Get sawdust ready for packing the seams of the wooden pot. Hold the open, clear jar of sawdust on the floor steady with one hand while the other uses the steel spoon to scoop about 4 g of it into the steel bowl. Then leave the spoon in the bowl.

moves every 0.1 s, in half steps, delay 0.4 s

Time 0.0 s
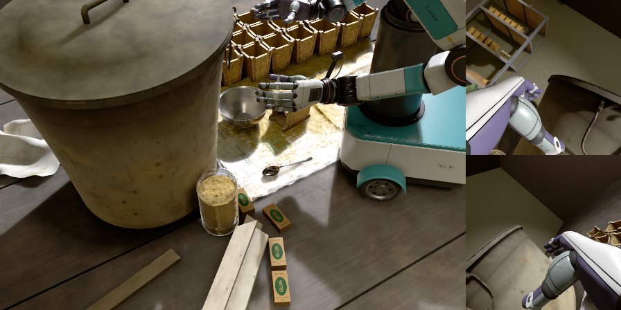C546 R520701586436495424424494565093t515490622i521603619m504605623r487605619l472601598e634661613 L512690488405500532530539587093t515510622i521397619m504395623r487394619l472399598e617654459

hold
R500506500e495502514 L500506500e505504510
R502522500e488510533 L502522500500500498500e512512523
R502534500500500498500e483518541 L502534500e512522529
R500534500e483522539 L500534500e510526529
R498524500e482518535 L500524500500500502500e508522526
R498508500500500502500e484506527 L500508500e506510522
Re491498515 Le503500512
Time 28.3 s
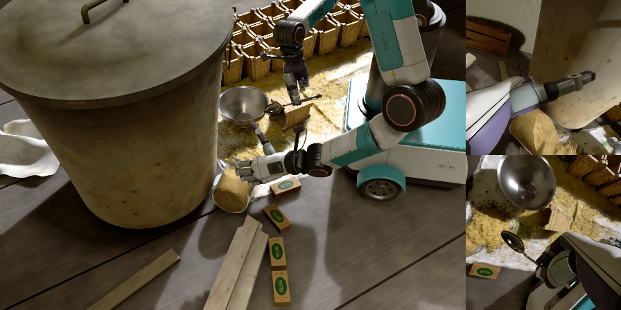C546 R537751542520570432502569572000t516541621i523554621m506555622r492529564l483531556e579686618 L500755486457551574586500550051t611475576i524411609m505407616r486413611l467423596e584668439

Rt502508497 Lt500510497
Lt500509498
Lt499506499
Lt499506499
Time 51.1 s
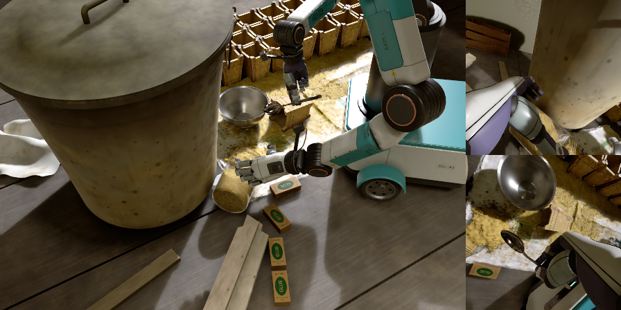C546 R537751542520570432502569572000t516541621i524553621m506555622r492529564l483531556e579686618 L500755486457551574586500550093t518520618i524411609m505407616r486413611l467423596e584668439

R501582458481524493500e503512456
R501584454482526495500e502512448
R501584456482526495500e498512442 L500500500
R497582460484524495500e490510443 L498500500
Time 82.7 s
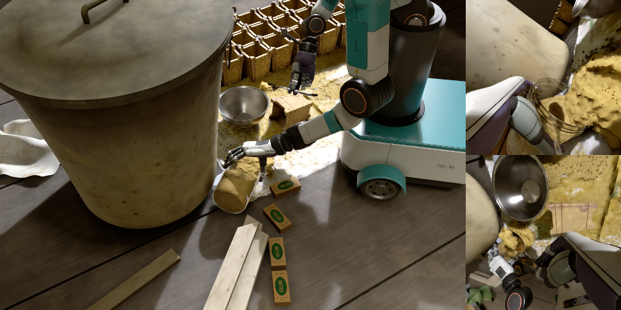C546 R536752558473514405494598516000t516541621i524553621m507555622r492529564l483531556e596669643 L494787503456585470589535469093t515514620i521394618m504397623r488398620l472403601e570688474

hold
hold
hold
Lt500494501i501498499m500503500r500498499
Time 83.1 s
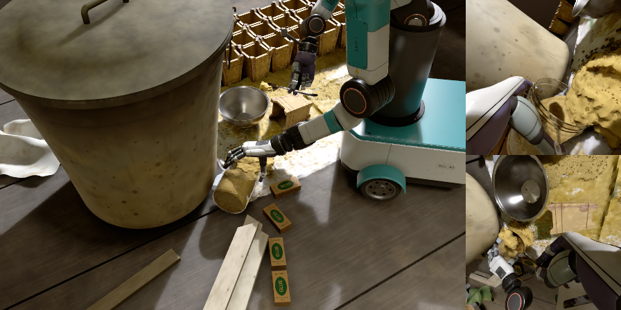C546 R536752558473514405494598516000t516541621i524553621m507555622r492529564l483531556e596669643 L494787503456585471589535469093t515514620i521394618m504397623r488398620l472403601e570688474

Lm500504500
Li502498499
Li502498499m500506501
Li502498499
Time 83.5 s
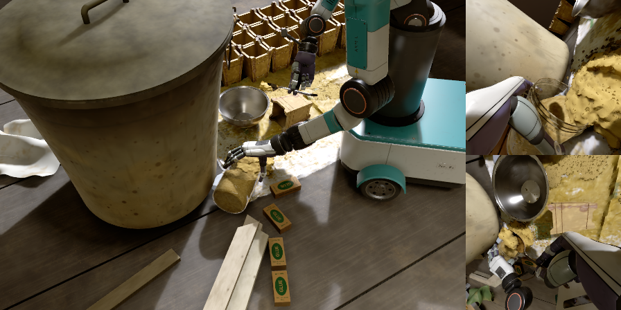C546 R536752558473514405494598516000t516541621i524553621m507555622r492529564l483531556e596669643 L494787503456585471589535469093t515514620i521395618m504397623r488398620l472403601e570688474

Li502498499
hold
hold
Lt498495500i498496497
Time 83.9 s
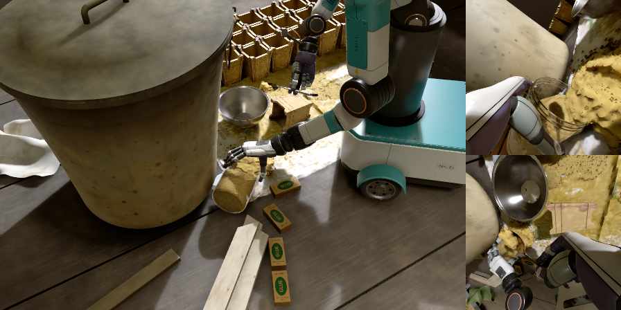C546 R536752558473514405494598516000t516541621i524553621m507555622r492529564l483531556e596669643 L495787503457585471589534469093t515512620i522389616m504396622r487396619l472403601e570688474

R500500500 Lt496495500
Lt494496500i497499499
Li500502501m501509501
Lt496497500
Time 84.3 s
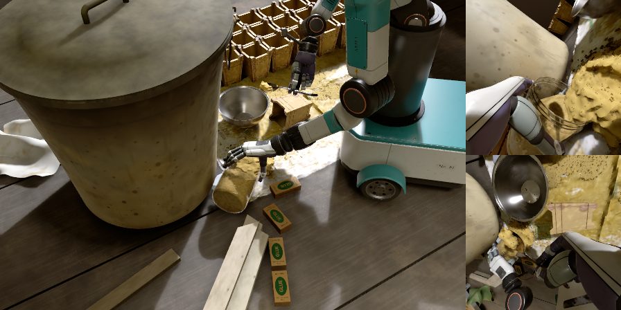C546 R536752558473514405494598516000t516541621i524553621m507555622r492529564l483531556e596669643 L494787503457585470589534469093t516512620i524387615m504395622r487396619l472403601e570688474

Lt499496500i501502501m500509501
hold
hold
hold
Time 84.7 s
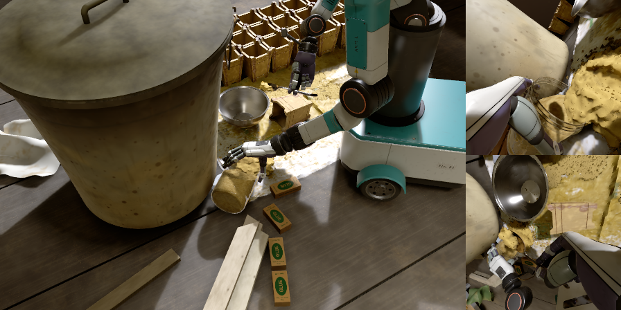C546 R536752558473514405494598516000t516541621i524553621m507555622r492529564l483531556e596669643 L494787503457585470589534469093t513511620i521385613m504394622r487396619l472403601e570688474

L500498500
Rt503512495m499496498
hold
hold
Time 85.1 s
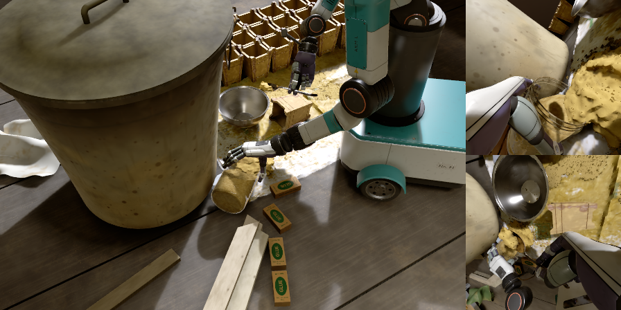C546 R536752558473514405494598516000t516541621i524553621m507555622r492529564l483531556e596669643 L494787503457585470589534469093t513511620i522387614m504394622r487396619l472403601e570688474

R500498500 L500498500
hold
hold
hold
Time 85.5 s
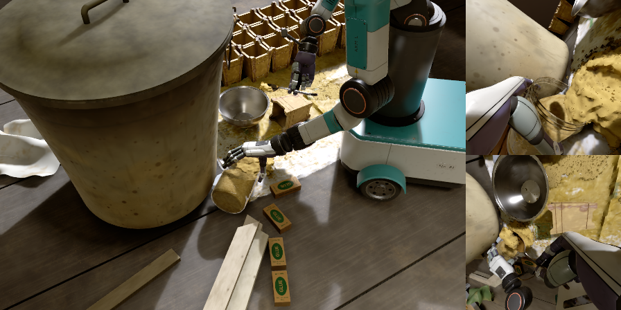C546 R536753558473514405494598516000t516541621i524554621m506555622r492529564l483531556e596669643 L494787503457585470589534469093t513511620i522387614m504394622r487396619l472403601e570688474

hold
hold
hold
hold
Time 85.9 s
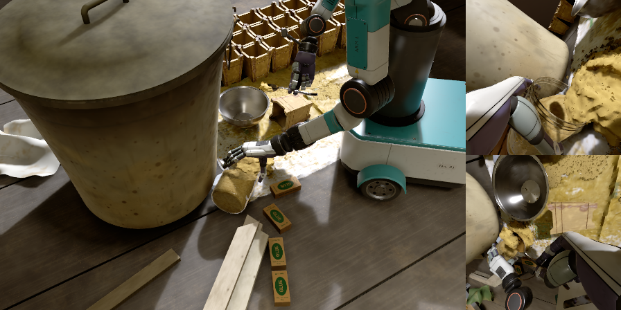C546 R536752558473514405494598516000t516541621i524554621m506555622r492529564l483531556e596669643 L494787503457585470589534469093t514511620i522387614m504394622r487396619l472403601e570688474

hold
hold
hold
hold
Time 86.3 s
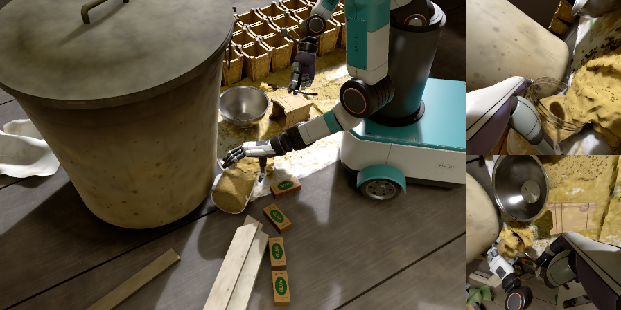C546 R536752558473514405494598516000t516541621i524554621m506555622r492529564l483531556e596669643 L494787503457585470589534469093t514511620i522387614m504394622r487396619l472403601e570688474

hold
hold
hold
hold
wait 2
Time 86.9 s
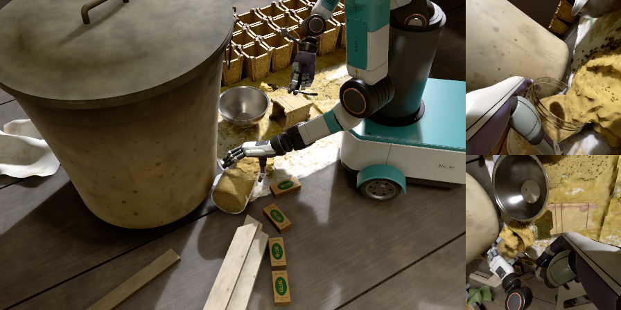C546 R536752558473514405494598516000t516541621i524554621m506555622r492529564l483531556e596669643 L494787503457585470589534469093t514511620i522387614m503394622r487396619l472403601e570688474

R500500500 L500500500
hold
hold
L500498498
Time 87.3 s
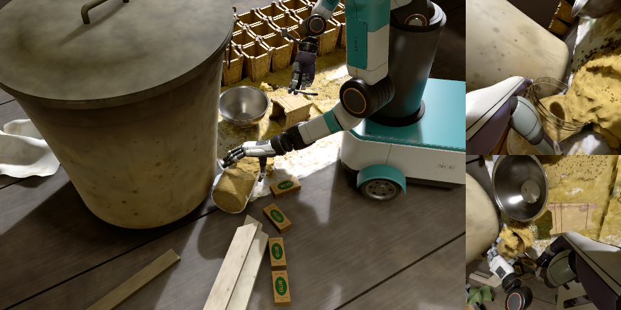C546 R536752558473514405494598516000t516541621i524554621m506555622r492529564l483531556e596669643 L494787503457585470589534469093t514511620i522387614m503394622r487396619l472403601e570688474

hold
R500498500
hold
hold
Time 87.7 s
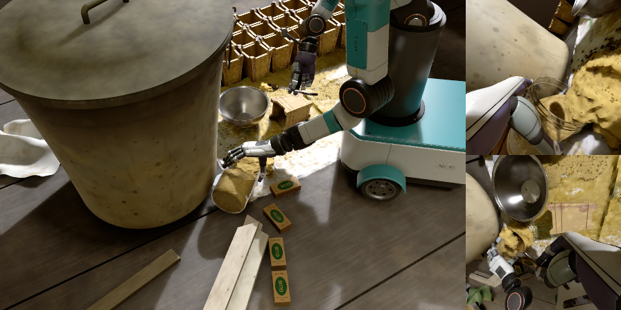C546 R536753558473514405494598516000t516541621i524554621m506555622r492529564l483531556e596669643 L494787503457585470589534469093t514511620i522387614m504394622r487396619l472403601e570688474

hold
Rt501512495
hold
hold
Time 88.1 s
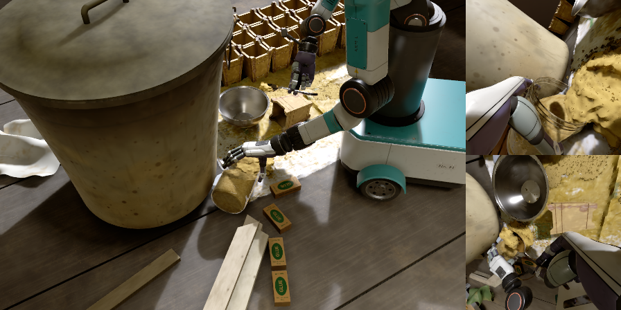C546 R536752558473514405494598516000t516541621i524554621m506555622r492529564l483531556e596669643 L494787503457585470589534469093t514511620i522387614m504394622r487396619l472403601e570688474

hold
hold
hold
hold
hold
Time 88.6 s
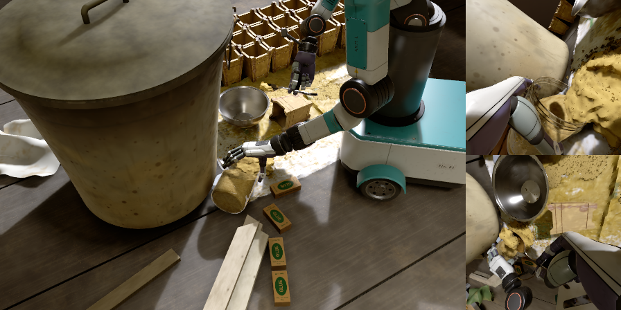C546 R536752558473514405494598516000t516541621i524554621m506555622r492529564l483531556e596669643 L494787503457585470589534469093t514511620i522387614m504394622r487396619l472403601e570688474

R500498500
hold
L500498502
R500500502
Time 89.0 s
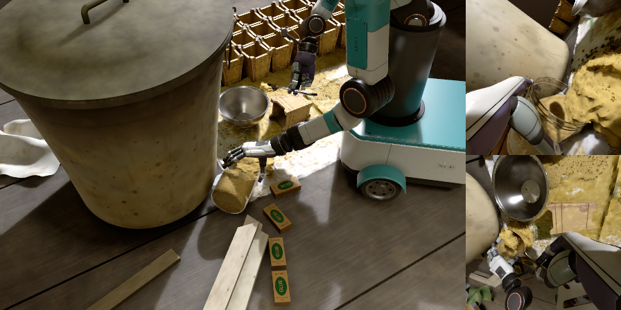C546 R536752558474514405494598516000t516541621i524554621m506555622r492529564l483531556e596669643 L494787503457585470589534469093t514511620i522387614m504394622r487396619l472403601e570688474

L500494500504500498500
L502488498510500495500
L504480498516500495500
L506474496522500492500
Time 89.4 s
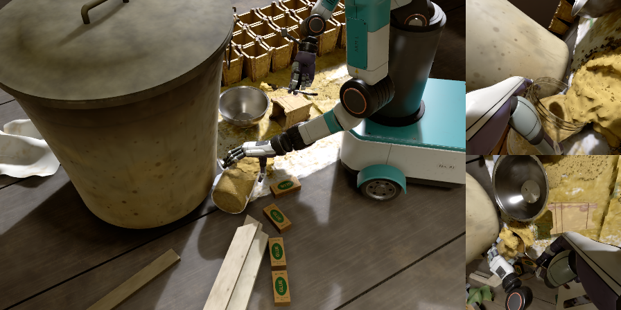C546 R536752558473514405494598516000t516541621i524554621m506555622r492529564l483531556e596669643 L494787503457585470589534469093t514511620i522387614m504394622r487396619l472403601e570688474

L506470498526500492500e515482453
L506470500526500492500
L508474503524500492500
L510476505524500492500
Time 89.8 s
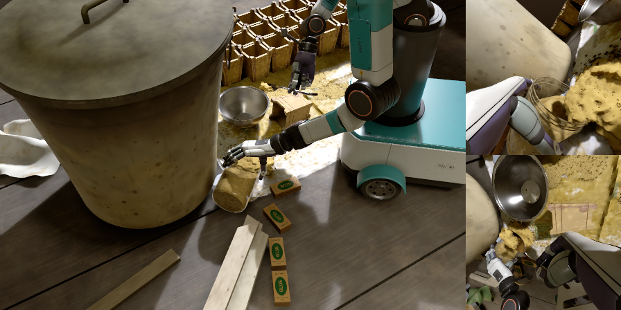C546 R536752558473514405494598516000t516541621i524554621m506555622r492529564l483531556e596669643 L495785503460589478590534472093t514511620i522387614m503394622r487396619l472403601e572687470

L512476505526500492500
L510478505526500492500
L512480505524502492500
L510480505524500492500
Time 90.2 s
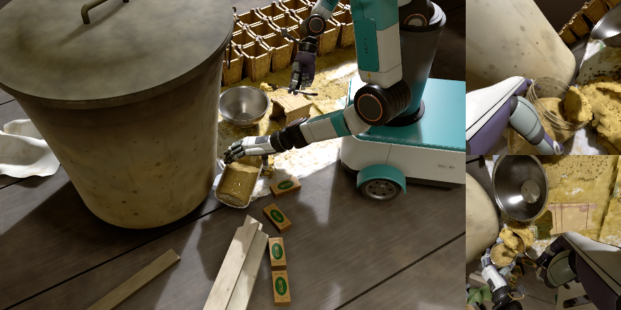C546 R536752558473514405494598516000t516541621i524554621m506555622r492529564l483531556e596669643 L497779504466594495592533478093t514511620i522387614m503394622r487396619l472403601e576683461

L512482505524500492500
R500498500 L512484503524500492500
L510486503522500492500
L506490502516500495500
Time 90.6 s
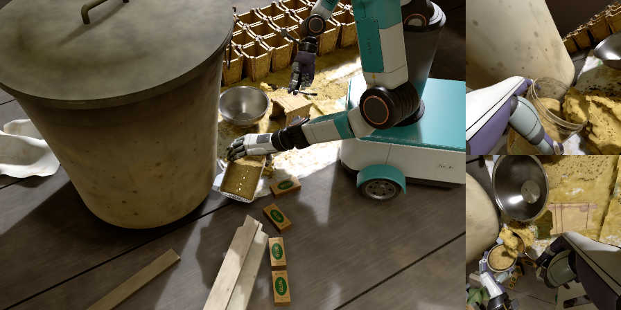C546 R536752558473514405494598516000t516541621i524554621m506555622r492529564l483531556e596669643 L499775506472595513594530484093t513511620i522387614m503394622r487396619l472403601e577680455

L504494500508500497500
L500496500504500498500
hold
hold
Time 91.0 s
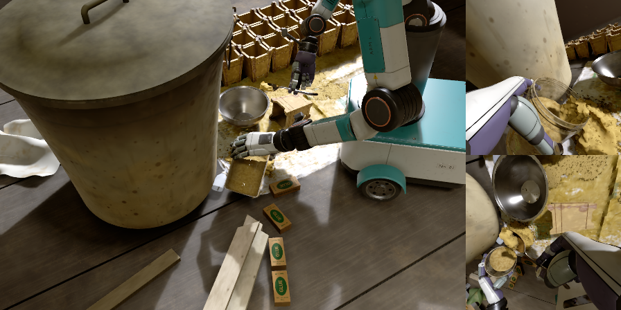C546 R536752558473514405494598516000t516541621i524554621m506555622r492529564l483531556e596669643 L502772508477593529596527489093t513511620i522387614m503394622r487396619l472403601e577677449

hold
hold
hold
R500500500
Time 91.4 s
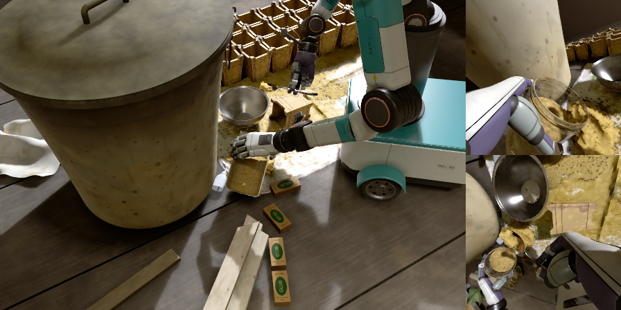C546 R536752558473514405494598516000t516541621i524554621m506555622r492529564l483531556e596669643 L502771508478592532596526489093t513511620i522387614m503394622r487396619l472403601e576677448

hold
hold
hold
hold
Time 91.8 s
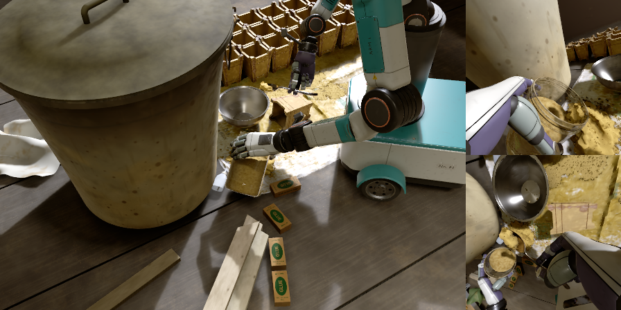C546 R536752558473514405494598516000t516541621i524554621m506555622r492529564l483531556e596669643 L502771507478592532596526489093t513511620i522387614m503394622r487396619l472403601e576677448

L502494496508500497500
L503490492516500493500
L503486488519500491500
L503484488523500490500
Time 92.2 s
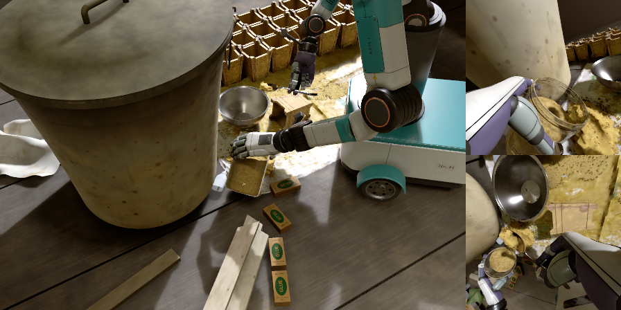C546 R536752558473514405494598516000t516541621i524554621m506555622r492529564l483531556e596669643 L502771508478592532596526489093t513511620i522387614m503394622r487396619l472403601e576677448

L501488488525500490500
L503492486525500488500
L503494484525500488500
L503494484525500488500
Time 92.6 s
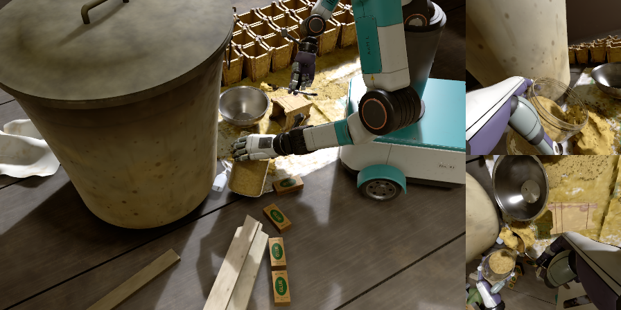C546 R536752558473514405494598516000t516541621i524554621m506555622r492529564l483531556e596669643 L503769506483589542597522492093t512511620i522387614m503394622r487395619l472403601e574674443

L503498484525500488500
R502498498 L503498482525500488500
L498500478525500488500
L494502474525498488500
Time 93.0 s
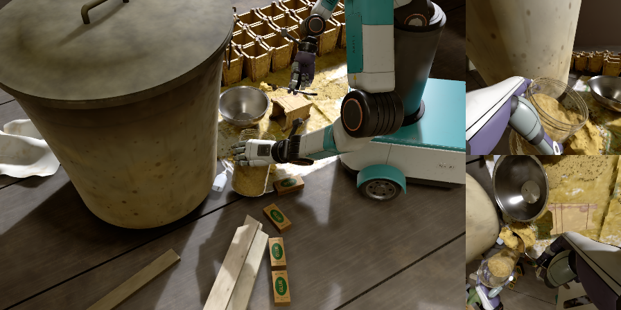C546 R536752558473514405494598516000t516541621i524554621m506555622r492529564l483531556e596669643 L504767503490581558599515496093t513511620i522387614m503394622r487396619l472403601e562670435

R500500500 L490504471525498488500
L488506471523500488500
L486504475521500490500
L488504479519500491500
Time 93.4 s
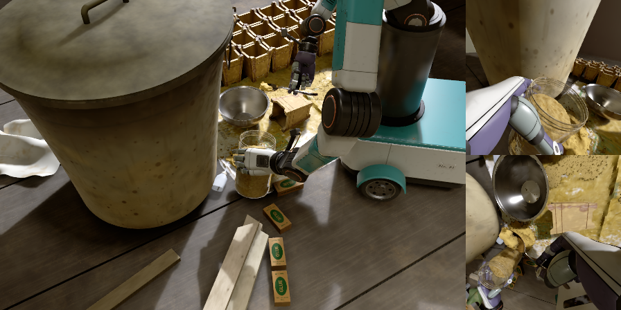C546 R536752558473514405494598516000t516541621i524554621m506555622r492529564l483531556e596669643 L504767500497569573600507498093t513511620i522387614m503394622r487396619l472403601e551667433

L490508479516500493500
L493508480514500493500
L493506482514498493500
L493504486512498495500
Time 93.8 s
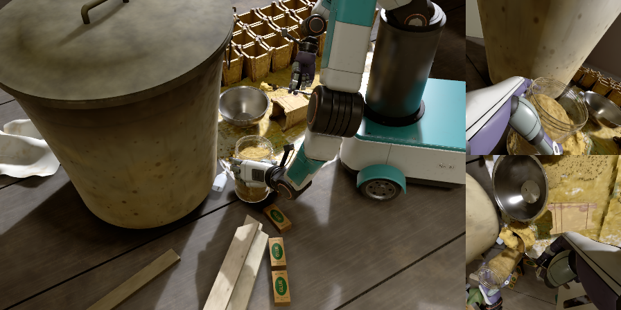C546 R536752558473514405494598516000t516541621i524554621m506555622r492529564l483531556e596669643 L502768494502555583600500498093t512511620i522387614m503394622r487396619l472403601e543668435

L497502492506500498500
hold
hold
hold
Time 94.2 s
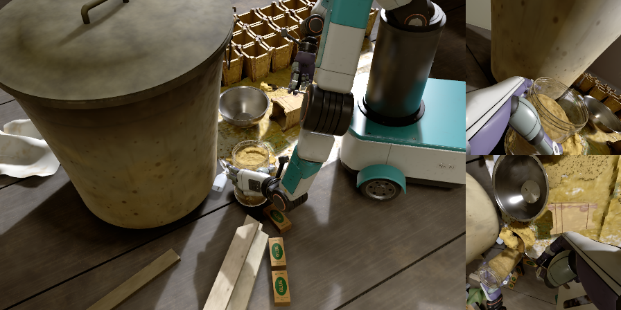C546 R536752558473514405494598516000t516541621i524554621m506555622r492529564l483531556e596669643 L500770491504546588600495498093t512511620i522387614m503394622r487395619l472403601e540671440

R499498480 L500498500
R493496458500500498500
R487494437500500496500
R485492425500500496500e506538445
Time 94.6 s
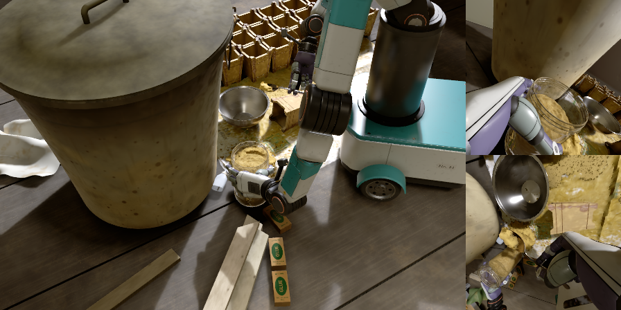C546 R536752558473514405494598516000t516541621i524554621m506555622r492529564l483531556e596669643 L500770490505544590600494498093t511511620i522387614m503394622r487395619l472403601e540672442

R484492419500502496500e504538440
R484494419500500496500
R484492419500500496500
R484492419502500494500
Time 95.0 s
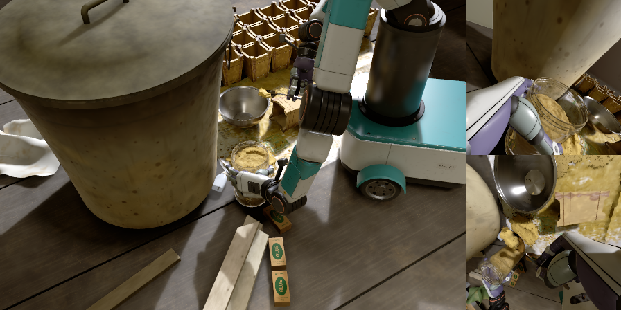C546 R534752547474514404495599516000t516541621i524554621m506555622r492529564l483531556e597673637 L500770490505544590600494498093t511511620i522387614m503394622r487395619l472403601e540672442

R484492419
R484492419500500496500
R484492421500500494500e481522435
R486490423497500490500
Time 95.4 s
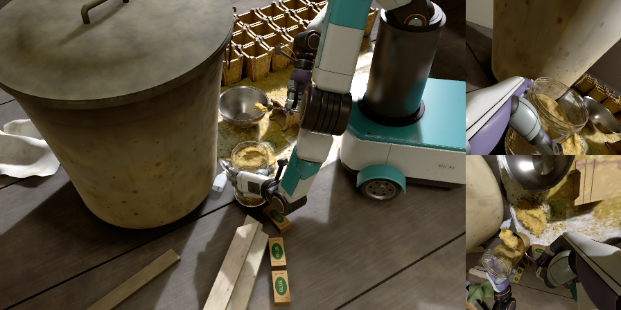C546 R530750529474515405499599515000t516541621i524554621m506555622r492529564l483531556e598681623 L500770490505544590600494498093t511511620i522387614m503394622r487395619l472403601e540672442

R485488427497500486500 L500498500
R485488429495500482500
R483486435492502478500
R484484439492502474500
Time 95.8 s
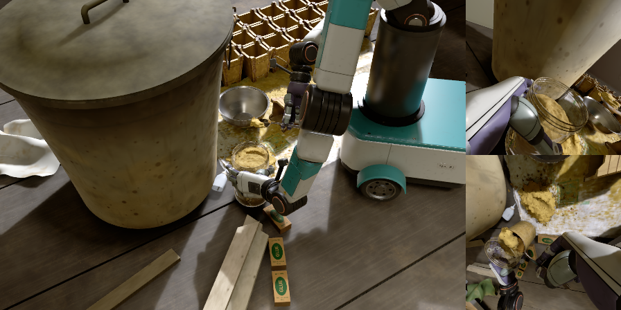C546 R527749511475516404503599515000t516541621i524554621m506555622r492529564l483531556e595687607 L500770490504544590600494498093t511511620i522387614m503394622r487395619l472403601e540672442

R484484447490502473500e459506459
R485486457488504471500 L500498500
R484488477488506469500
R485490493486508467500
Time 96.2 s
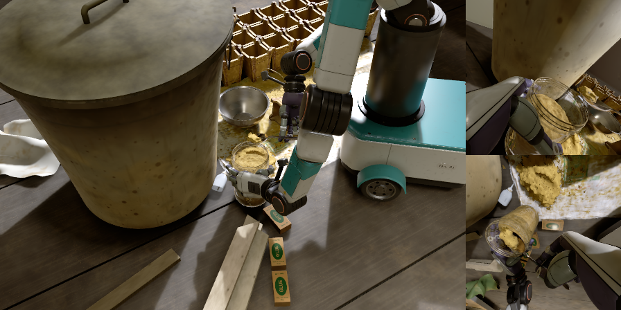C546 R524747498476515404516598511000t516541621i524554621m506555622r492529564l483531556e589690594 L500770490505544590600494498093t511511620i522387614m503394622r487395619l472403601e540672442

R484494501486510469500
R484494503486510469500
R484492503486510469500
R484494503486510469500
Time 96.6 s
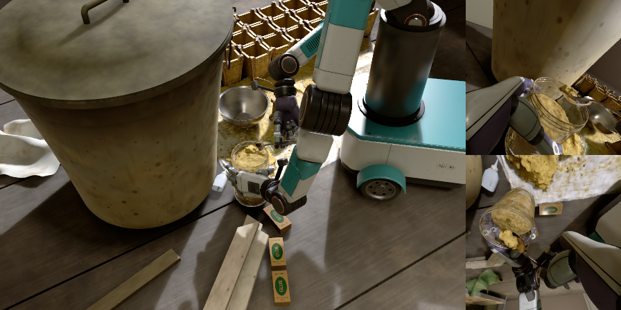C546 R520743489475511404541591500000t516541621i524553621m506555622r492529564l483531556e582691586 L500770490505544590600494498093t511511620i522387614m503394622r487395619l472403601e540672442

R484494503486510469500
R484494503484510469500
R484494503484510469500e480498495
R484494503486510469500e476498504
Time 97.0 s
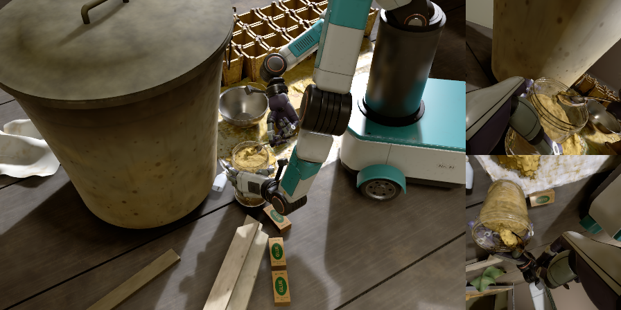C546 R516742489470507405561578487000t516541621i524553621m506555622r492529564l483531556e578691583 L500770490505544590600494498093t511511620i522387614m503394622r487395619l472403601e540672442

R484492503486510471500e472498508
R486492501486510471500e473498510 L500498500
R486494503488510471500e475498508
R488496503488508475500e482498501 L500498498
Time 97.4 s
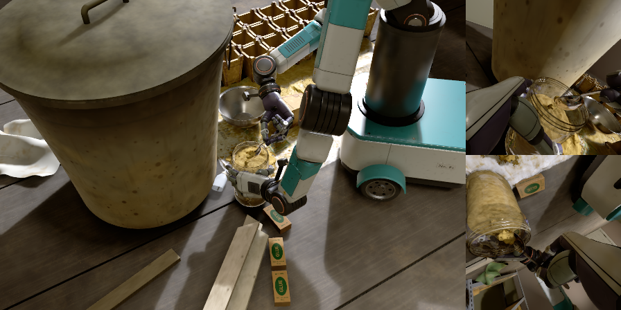C546 R512741490464504407576559473000t516541621i524553621m506555622r492529564l483531556e575691581 L500770490505544590600494498093t511511620i522387614m503394622r487395619l472403601e540672442

R490496501491504483500e486498499
R494496500495502490500e490500501
R498496500498502494500
R500498500
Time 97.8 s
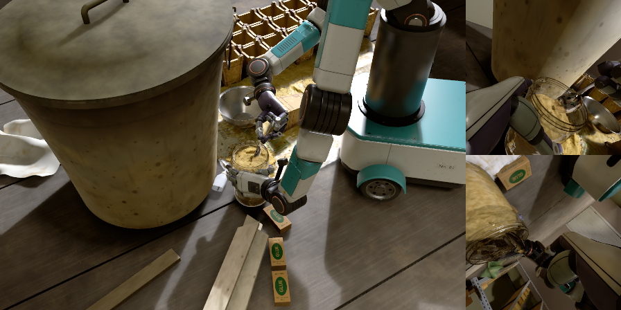C546 R509740491458504409584540463000t516541621i524553621m506555622r492529564l483531556e569690583 L500770490505544590600494498093t511511620i522387614m503394622r487395619l472403601e540672442

hold
hold
R504494502501496508500
R508488503503492514500
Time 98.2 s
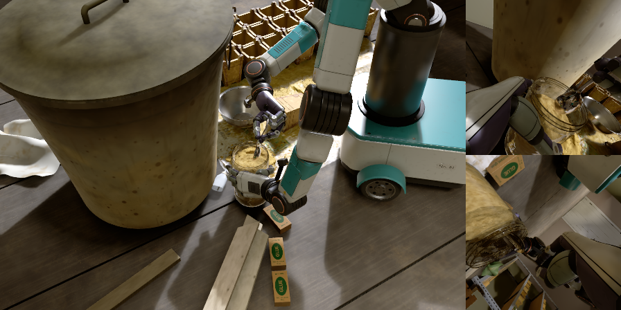C546 R508739491456504410586529459000t516541621i524553621m506555622r492529564l483531556e567690583 L500770490504544590600494498093t511511620i522387614m503394622r487395619l472403601e540672442

R512482503503488520500
R514476503504484526500
R516474503502482530500
R517476507504482530500
R522484521506484530500
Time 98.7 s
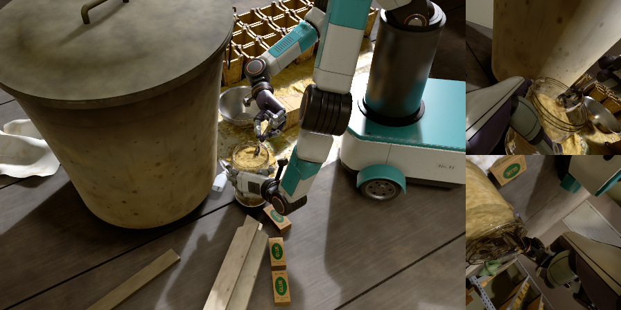C546 R509738491458502409586534462000t516541621i524553621m506555622r492529564l483531556e567690584 L500770490504544590600494498093t511511620i522387614m503394622r487395619l472403601e540672442

R527494540510484529500
R532504556512484527500e517496563
R533512566514486527500
R535524566516486527500
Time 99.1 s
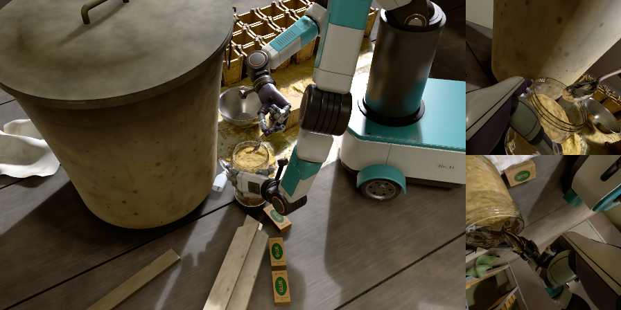C546 R513733492470497404581553474000t516541621i524553621m506555622r492529564l483531556e568690588 L500770490505544590600494498093t511511620i522387614m503394622r487395619l472403601e540672442

R534536558518486527500 L500498500
R531552548520484525500
R529568538522486523500
R526580528523486520500 L498498500
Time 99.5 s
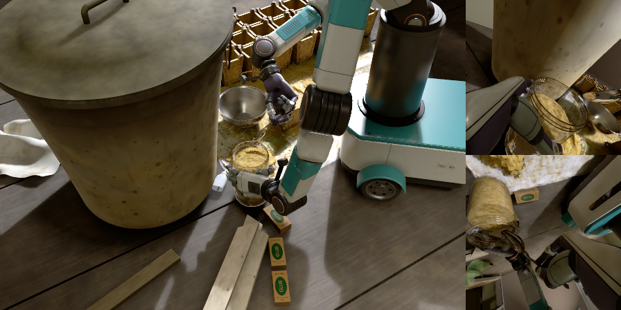C546 R520734503482501402570571488000t516541621i524553621m506555622r492529564l483531556e572690601 L500770490504544590600494498093t511511620i522387614m503394622r487395619l472403601e540672442

R525586520523488518500
R525588514523488516500
R525588514523488516500e493504484
R523578514521488517500
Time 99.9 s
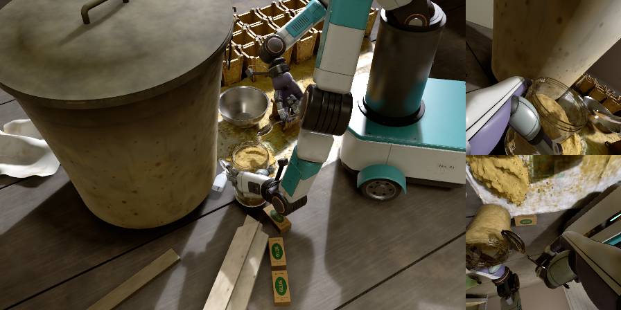C546 R527745514492514401555583507000t516541621i524553621m506555622r492529564l483531556e576688609 L500770490505544590600494498093t511511620i522387614m503394622r487395619l472403601e540672442

R519566513519490515500
R515548509515492511500
R508530505510496505500t503512495
R504514502
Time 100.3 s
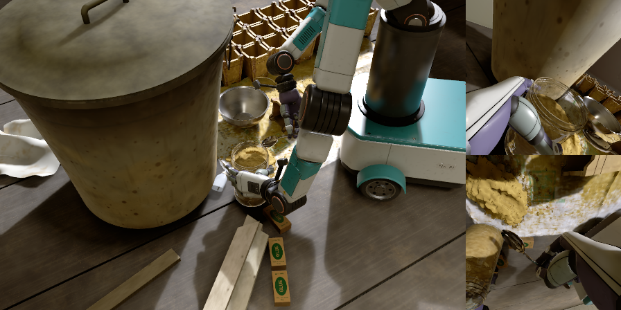C546 R533766518498530405542587526000t516541621i524553621m506555622r492529564l483531556e575689606 L500770490505544590600494498093t511511620i522387614m503394622r487395619l472403601e540672442

R502504500502500502500
hold
hold
R505506492498508500500
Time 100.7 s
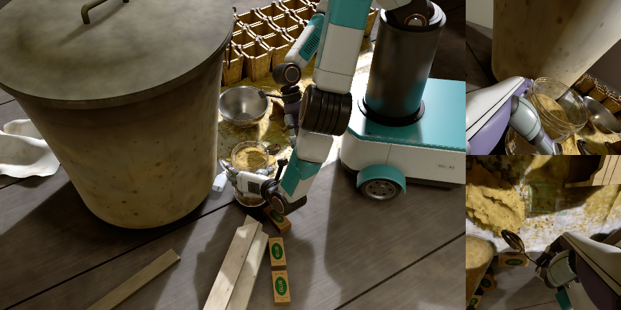C546 R536777520501540408533586538000t516541621i524553621m506555622r492529564l483531556e575690603 L500770490504544590600494498093t511511620i522387614m503394622r487395619l472403601e540672441

R513516481494516498500
R520524469490522499500
R517530463488526501500
R512540471492520505500
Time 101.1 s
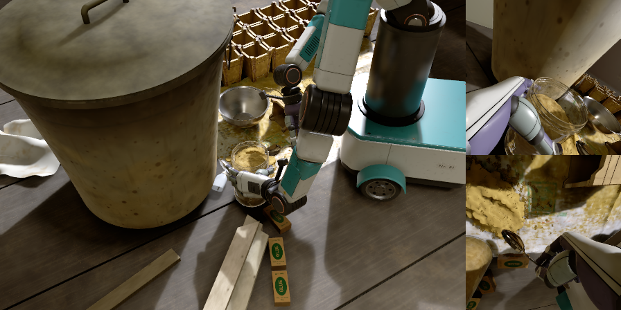C546 R536778520501541409532586539000t516541621i524553621m506555622r492529564l483531556e575690602 L500770490505544590600494498093t511511620i522387614m503394622r487395619l472403601e540672441

R501546484498512506500
R488540495500506506500
R476530500502502506500
R464516503
